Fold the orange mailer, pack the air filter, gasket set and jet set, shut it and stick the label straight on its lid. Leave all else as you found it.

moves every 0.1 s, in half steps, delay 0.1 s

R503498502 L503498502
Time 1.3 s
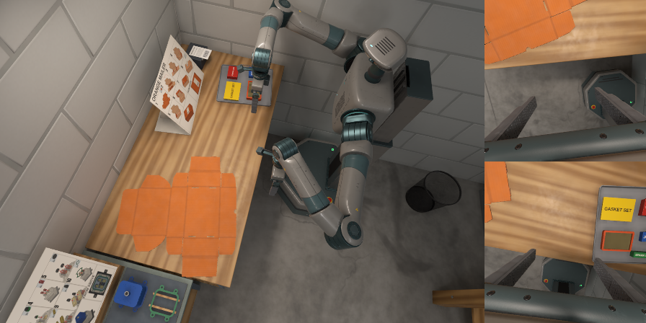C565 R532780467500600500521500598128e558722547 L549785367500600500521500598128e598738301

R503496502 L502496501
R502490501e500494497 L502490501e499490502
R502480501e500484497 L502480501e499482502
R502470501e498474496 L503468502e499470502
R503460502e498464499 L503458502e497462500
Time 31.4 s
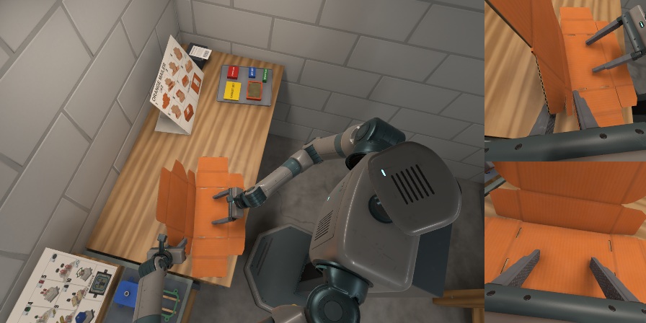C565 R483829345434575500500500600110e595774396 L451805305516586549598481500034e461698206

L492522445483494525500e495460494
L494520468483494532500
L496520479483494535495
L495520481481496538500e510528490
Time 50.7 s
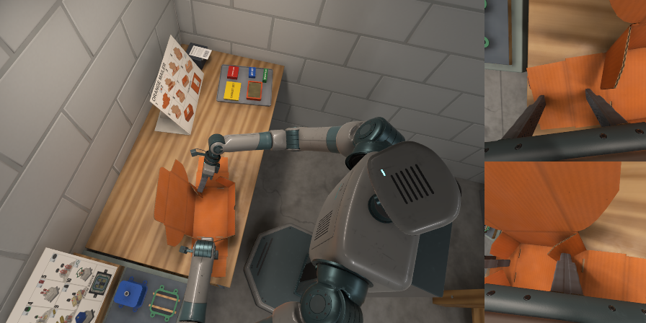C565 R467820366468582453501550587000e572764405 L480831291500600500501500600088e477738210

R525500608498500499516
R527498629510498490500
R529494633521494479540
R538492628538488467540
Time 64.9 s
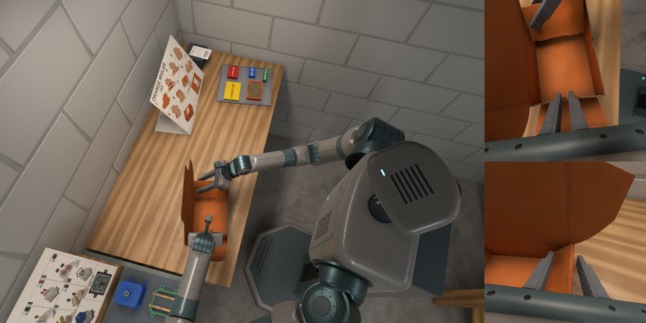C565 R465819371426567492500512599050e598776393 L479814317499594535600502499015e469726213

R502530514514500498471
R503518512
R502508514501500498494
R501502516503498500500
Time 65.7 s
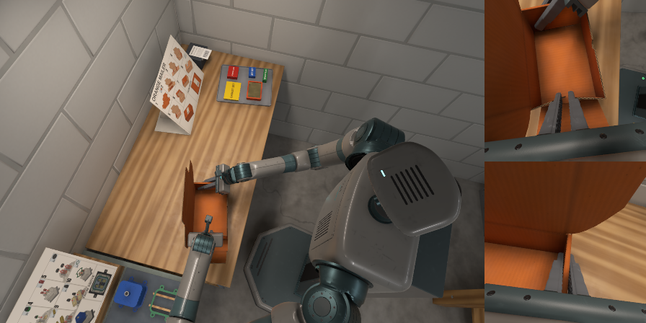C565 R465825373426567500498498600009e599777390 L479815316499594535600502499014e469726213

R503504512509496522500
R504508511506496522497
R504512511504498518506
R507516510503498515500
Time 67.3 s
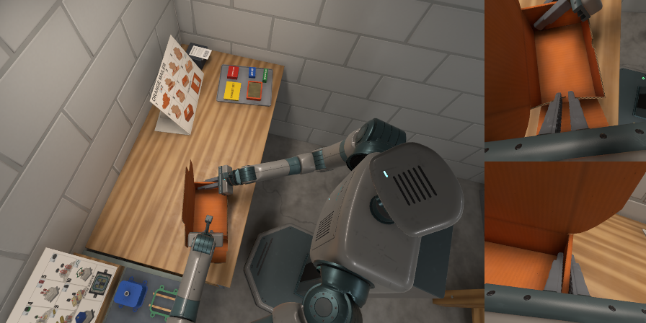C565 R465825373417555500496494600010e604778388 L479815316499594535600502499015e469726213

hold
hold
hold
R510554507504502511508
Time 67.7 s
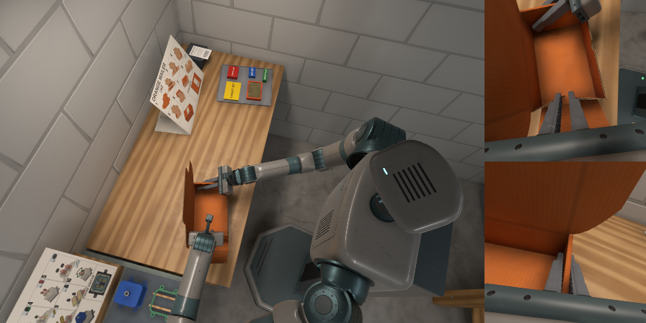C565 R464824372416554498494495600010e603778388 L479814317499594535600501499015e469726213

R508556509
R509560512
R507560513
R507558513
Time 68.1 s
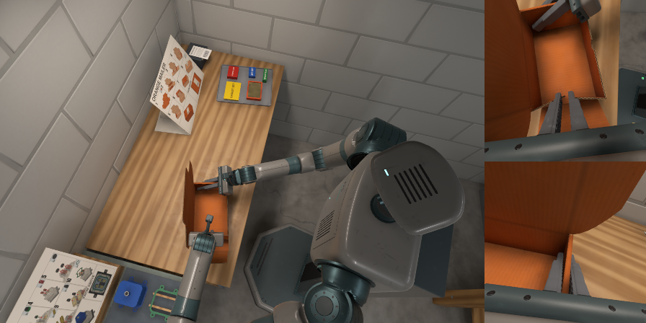C565 R464824372416554498494494600011e603777388 L479815317499594535600502499015e469727213

hold
R509562515
R509564515
hold
hold
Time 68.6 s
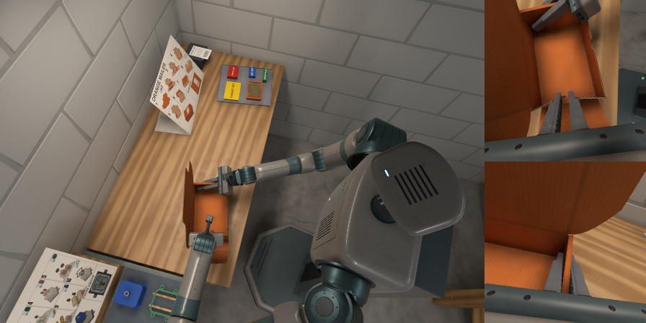C565 R464824372415553498494494600011e603778388 L480814316499594535600502499014e469727213

hold
R509562515
hold
hold
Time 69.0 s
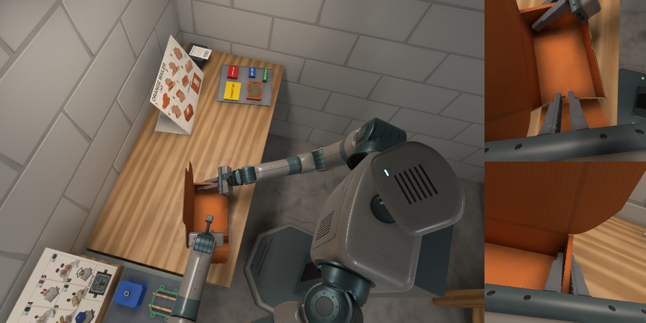C565 R464824372415553498494494600011e603778388 L480815316499594535600501499015e469727213

R511554516 L500486490498494496500
R511546516 L503462482498488496500
R512538514 L506440476498476493500
R512534514 L507430475497466490503
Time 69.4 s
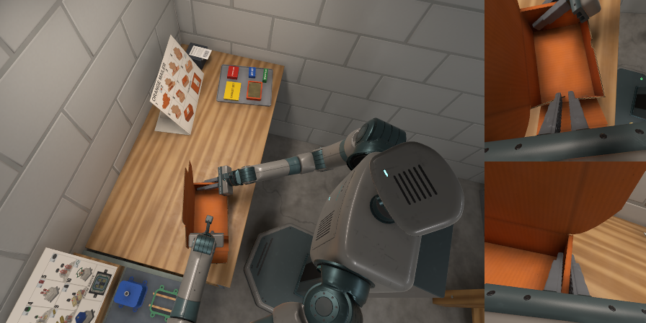C565 R464824372416554498494494600011e603778388 L480812314499594534600500503015e469725210

R510532513 L506434469494450488500e500480470
R509530512502500514508 L506442466494436485500e504488472
L502450461494424485500e509494472
R509528512 L496458456494418485497
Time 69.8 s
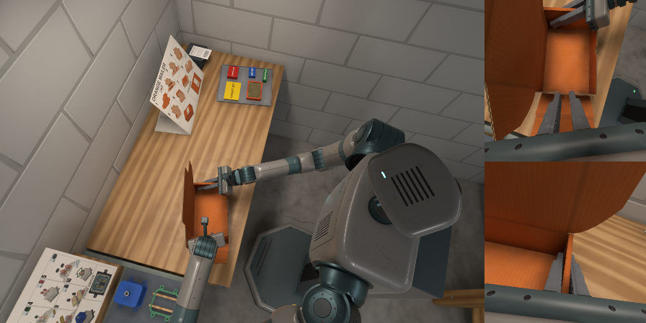C565 R464825372417555499494494600011e603777389 L480802310497595532596495526018e469723206

L491464450494414488500
L484470442495414491493
L478478437495412496500
L472482435496412499500
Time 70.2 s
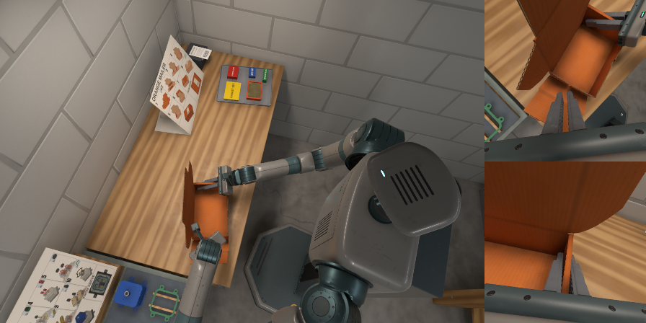C565 R464825372417555499494494600011e603777389 L479796302490596526573489567010e472723201

L471484432494412501500e518506473
L473486431494414501490e515502474
L472492428496418502500e516502472
L473502424498428506500e524502463
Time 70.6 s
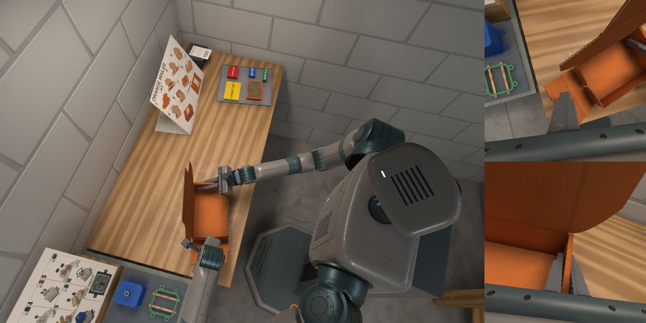C565 R464825372417555499494494600011e603777389 L474793290480597516532491594000e475724197

L476522413502448514500e541500441
L478536410501468521500e549494427
L487534432501486518500
L494520462
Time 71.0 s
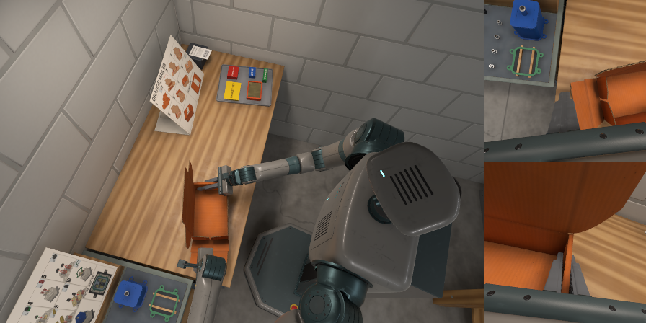C565 R464825372417555499494494600011e604778389 L470795277470595508499492600000e481724188

hold
hold
hold
hold
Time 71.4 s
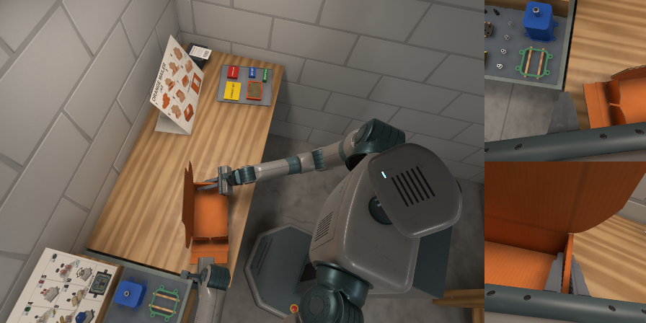C565 R464825372417555499494494600011e603777389 L469798271466594507497491600000e484723184

hold
hold
L502500504
L501500506
hold
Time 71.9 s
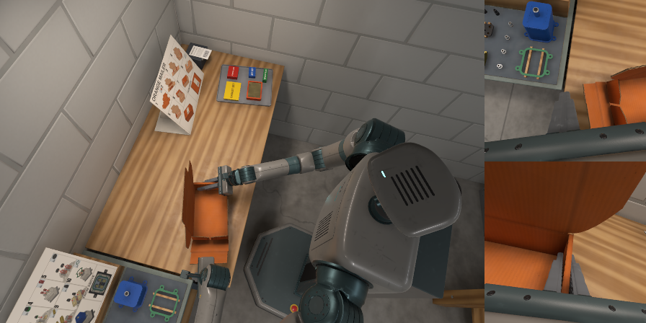C565 R464825372417555499494494600011e603777389 L469798271466594507498491600000e484723184

hold
hold
L494528521504498508500
R509526512 L487556543508498516500
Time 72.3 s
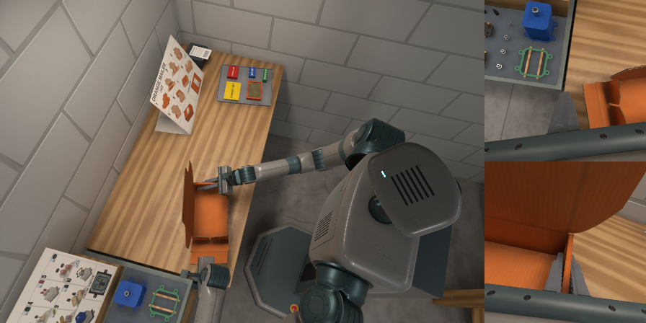C565 R464825372417555499494494600011e603777389 L469798272465594507498491600000e484724184

R509524512 L487566566511498521500
R509522512 L489548583514498521500
R509520512 L495524592517498518500e504560556
R509518512 L498504597519498515515e500550556
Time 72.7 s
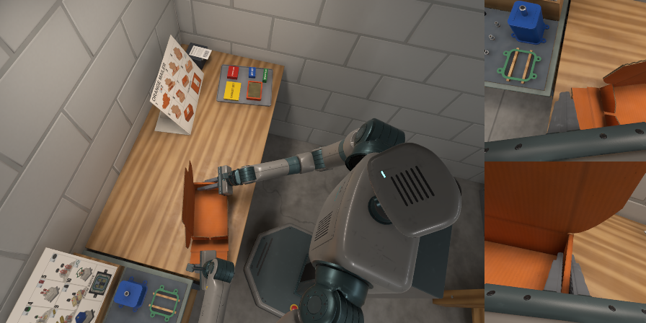C565 R464825372417556499494494600011e604777389 L466808282456589512497485599000e486733190

L499490593522498514500e501540548
R505516509 L501484587523496513531
R504514505 L503488581529498512500
L500494566530496513518
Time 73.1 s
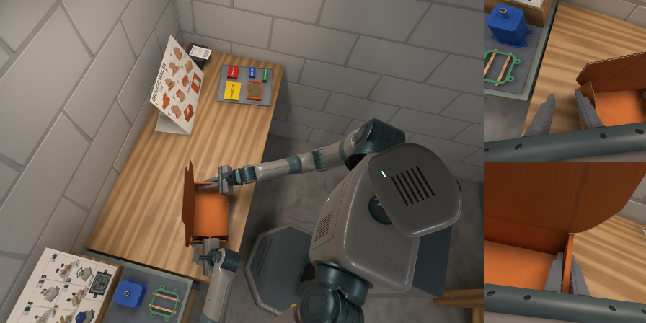C565 R465825373417556500495493600011e604778389 L466806296449583522497473596046e486740198

L500502556530496513500
L502510552529496515500
L502516550520496513500
L502520547510496513487e519538535
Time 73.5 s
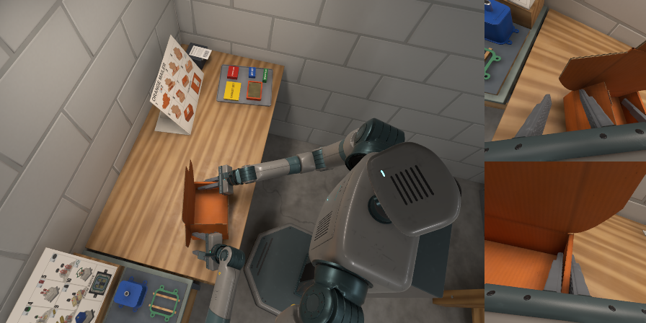C565 R465825373417555499495493600011e604778389 L466807305442574533497458590062e490746200

L500518546497496513500e509538557
L501516544485494513484e501540577
L503522535469494517500e501544600
L504530531457494520504e502546615
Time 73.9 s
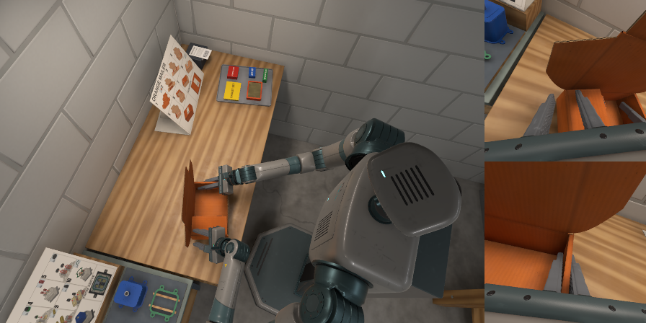C565 R465825373417556500495493600011e604778389 L465810312435570530497459591045e493753208

L503546525449494521500e506544623
L504560518445496518500
L503570512449496511500
L504570508458498503479
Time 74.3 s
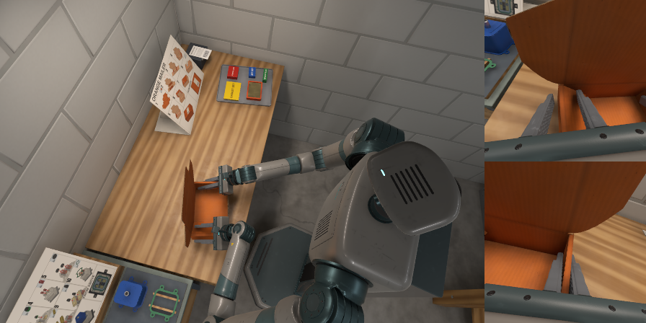C565 R465825373417556500495493600011e604778389 L466817316427567509498484599049e494760226

L502552497471500498500
L503530487485500496476
L502516484
R502514501 L502514481495500496490
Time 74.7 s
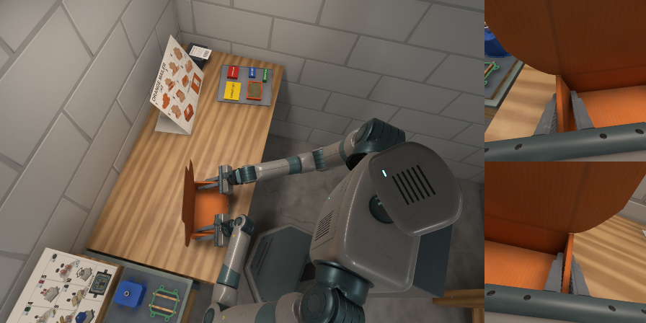C565 R465825374417556500495493600011e604778388 L466824316426567500498498600024e496763235

L503514480491502498490e493496492
L503514480487504500490
L503514480484506505490
L505514481483506509490
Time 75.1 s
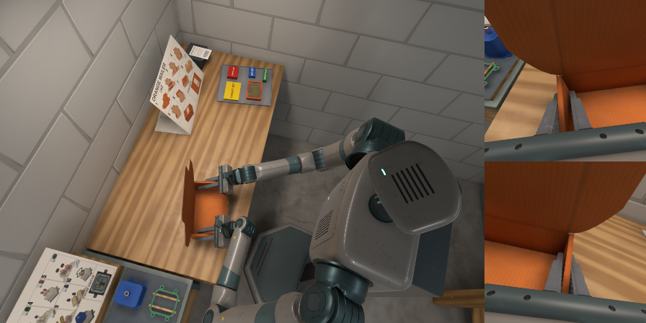C565 R465825374417556500495493600011e604778388 L466823315425566501500498600020e495763234

L503516482482504514500
L504518485484504518500
L504518488488502516495
L506520489492500514500
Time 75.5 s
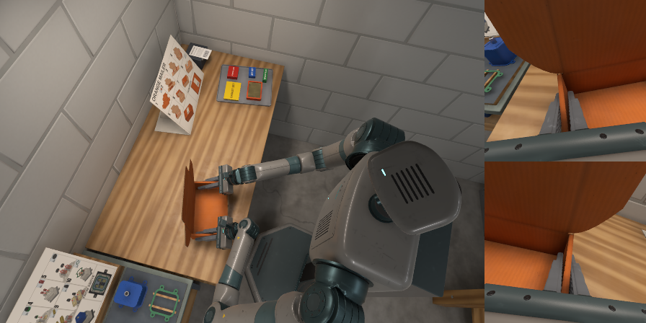C565 R465825374417556500495493600011e604778388 L466824314419558500502504600011e496763235

L505518494496500512500
L505522494496500512500
L506526492496502512500
L506528492
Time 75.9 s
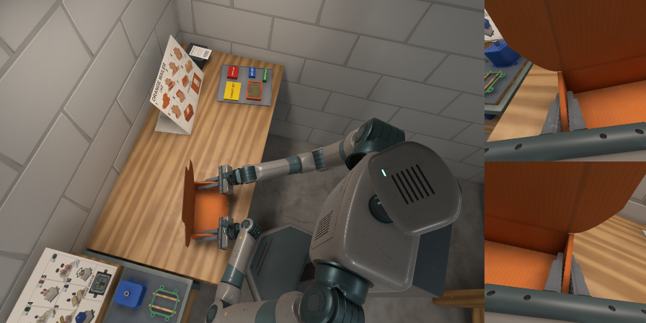C565 R465825373417556500495493600011e604778389 L466825313417556498502505600011e498765237

L506530492495502514500
hold
hold
hold
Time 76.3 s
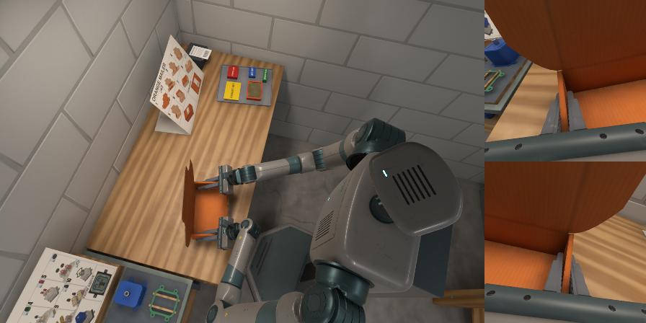C565 R465825373417556500495493600011e604778389 L466825313418557498502505600011e498765236

hold
R502508501499498502510 L502514497496502505509
R504498501500498487516 L503500502496502492516e489492501
R516472502497502475500 L512472507500500480500
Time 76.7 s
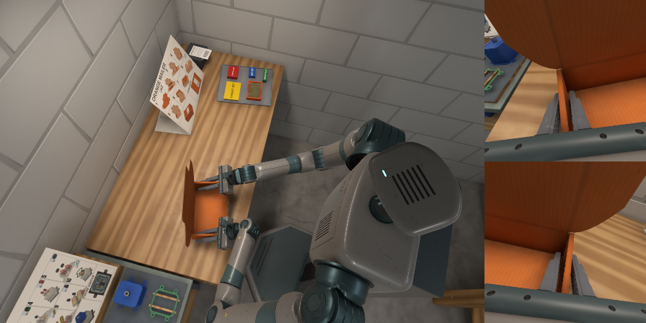C565 R466826373419558499494494600027e604778389 L467827313420560498502506600027e498765236

R530438500494504468505 L524436508505496474505
R550408503489506459500 L546406500511492463500e476476482
R565392507487508452504 L561390489514492455504e475474473
R568386527486506446500 L565384472516494449500e473470454
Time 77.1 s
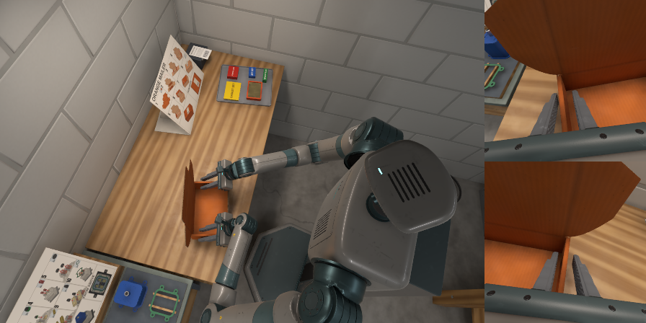C565 R470816374431573499497498600036e599775395 L471817314433574499501502600036e494762234

R561390545486502443500 L558390454517498445500e473464431
R548404575487496442500 L543404425517500445500e474452396
R533418591486494446500 L531420408516502449500e478442374
R521444574491496460500 L519446423510502465500e485452395
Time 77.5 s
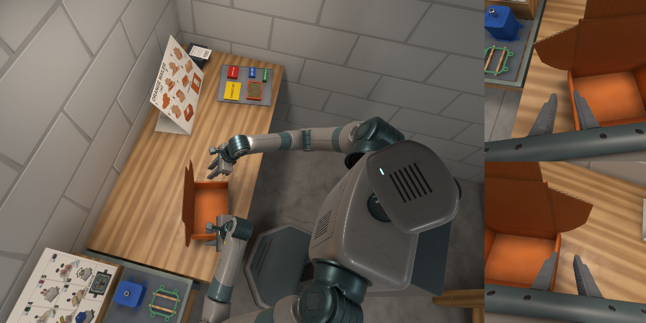C565 R479800382456590493499507600036e588767407 L480800306458590506498493600036e490757224

L513470454
R506486515
R505496506500500497500 L504496495501500498500
hold
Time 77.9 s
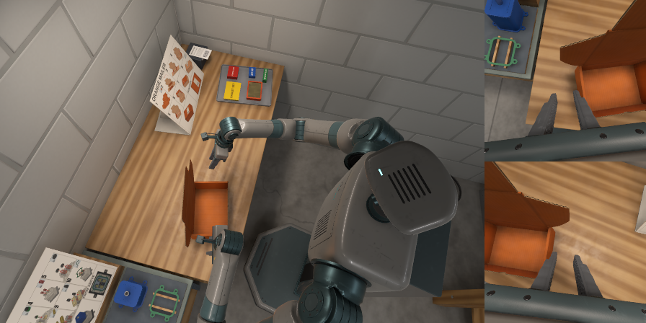C565 R481794390469594490499511599036e580760414 L482795299469595509498490599036e489751211

hold
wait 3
L502500497
hold
hold
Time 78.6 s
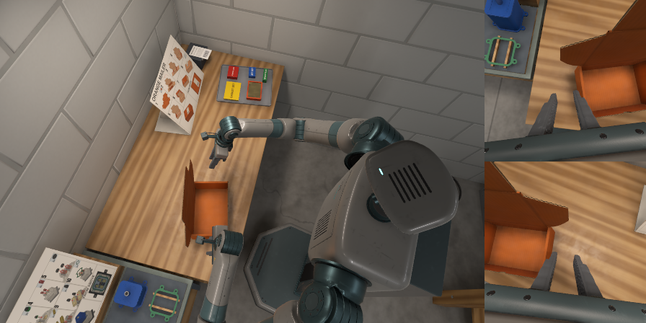C565 R481794390469595489499511599036e579760414 L481795298469594510498489599036e489750211

hold
B500499501
B499495506
B496487517
B493476530
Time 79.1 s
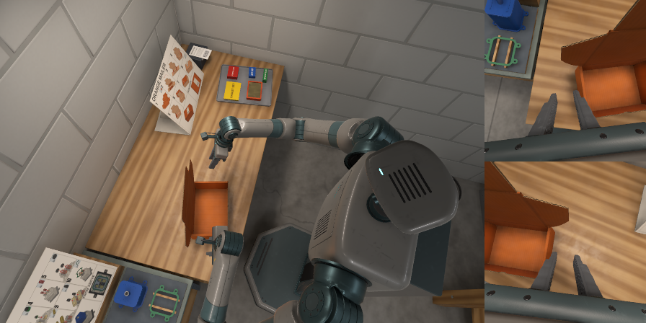C565 R480794390469595489498511599036e579760415 L482795298469595510498489599036e490750210

B491466542
B489458552
B487451561
B486445569
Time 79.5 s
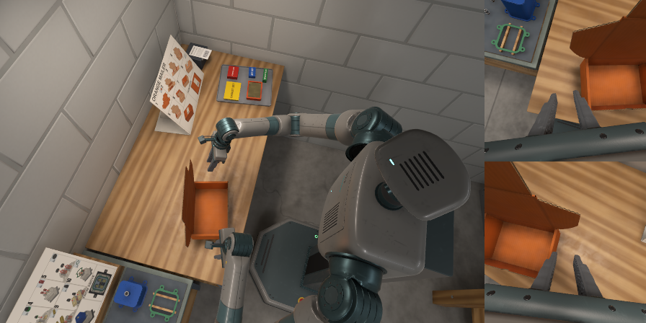C565 R479794386471595486487510599036e574760422 L490795295468595506486489598036e508751209

B486440575
B486438578
B486437579
B486438578
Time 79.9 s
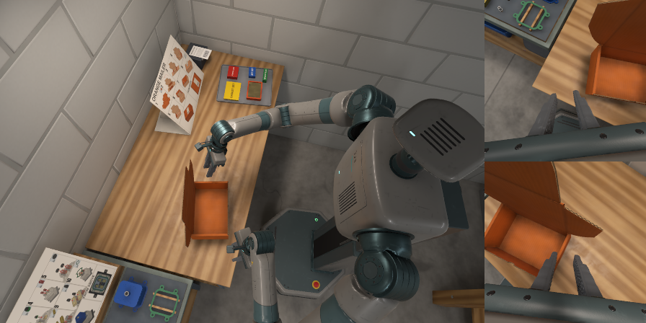C565 R476794378474595480466511593036e561760434 L507795292467594499465489593036e543750212

B486440575
B487444570
B488450563
B489457554
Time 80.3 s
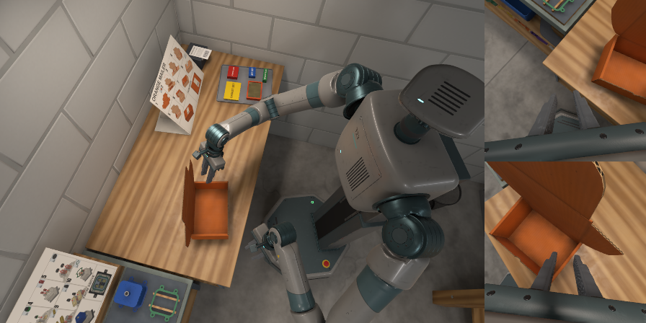C565 R475794371479595475446511584036e546760443 L525795294468594492446489583036e577750223

B491466543
B493475532
B495485520
hold
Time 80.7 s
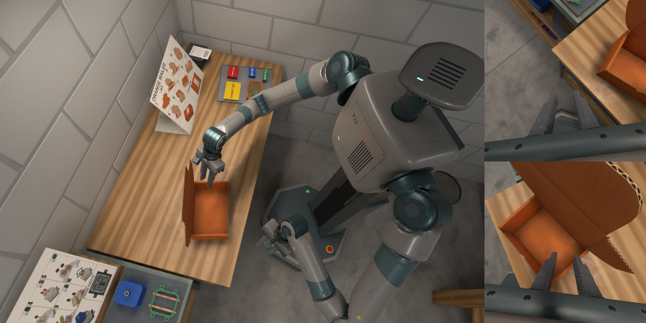C565 R475795366483594472436511576036e536760447 L534795296470594487435489575036e596750233

hold
hold
hold
hold
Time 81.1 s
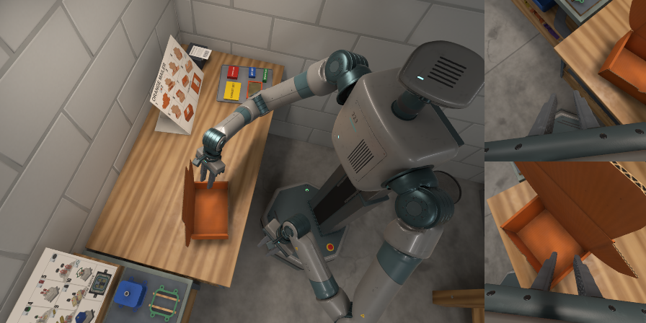C565 R476794365483595472435511575036e535760448 L536795296470595487434489574036e598750234

hold
hold
hold
hold
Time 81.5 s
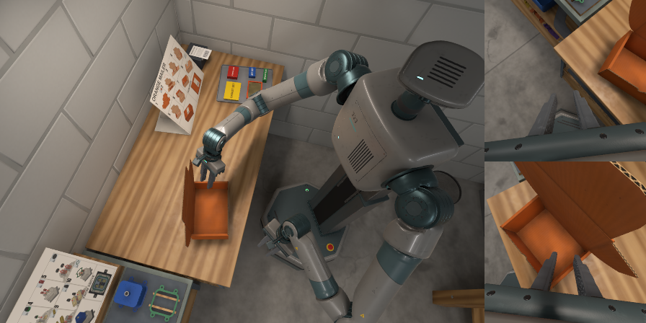C565 R476794365483595472435511575036e535760448 L536795296470594487434489574036e598750234

R516496548499496502503
R529494596499494502509
R542494639498490503500
R546494649496486505507
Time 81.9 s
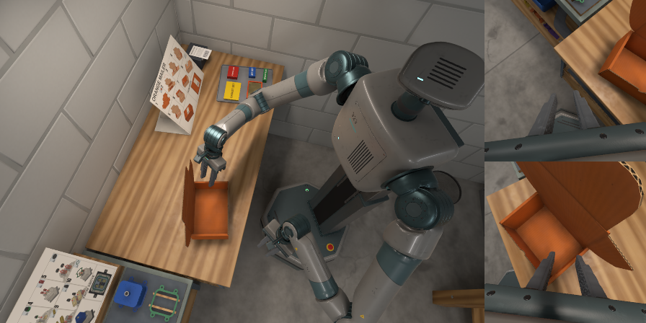C565 R477794371483594472433510574045e538760454 L536795296470595487434489574036e598750234

R548496651496482505500
R548500648496480505508
R549502646496480505500
R550504645496480505507e593424638
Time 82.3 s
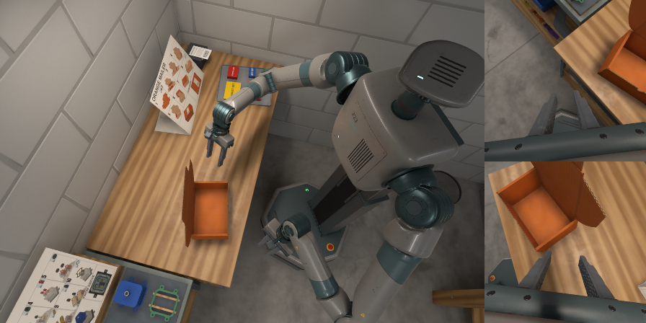C565 R485794396483593468427510567060e550753479 L536795296470594487434489574036e598750234

R552506646495480506500e597412630
R552508646495480506508e596402622
R551510643495480506500e591392611
R551510640495480506507e584386598
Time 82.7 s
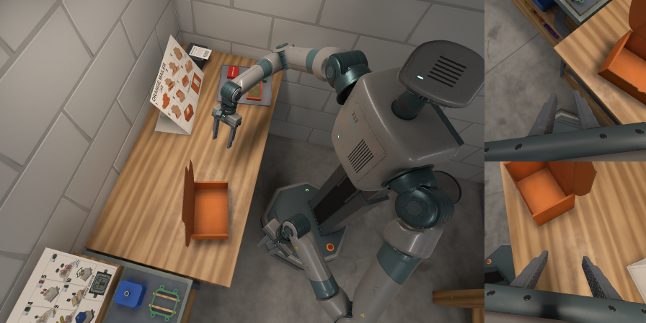C565 R493795420484592463419509558075e566739502 L536795296470594487434489574036e598750234

R549514636496480505500e585408573
R549516633496480505508e584426555
R549520633496480505500e583446539
R551524638498480506505e584458529
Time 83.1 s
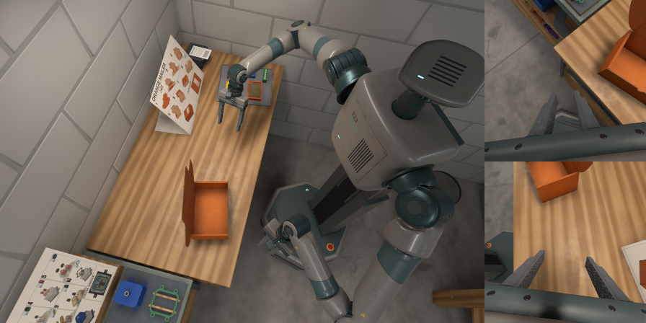C565 R500798443486590459413509548090e580723516 L536795296470594487434489574036e598750234

R554526640497480508500
R557528642497480508500
R557528642497478508500
R560528642498478506500
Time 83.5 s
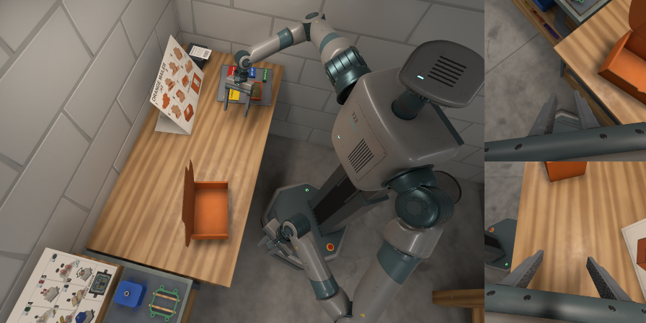C565 R508802465487588455408506538095e595718520 L536795296470594487434489574036e598750234

R561526640496478505500
R565526638496480505500
R564528633496480505500
R563532624496482505500
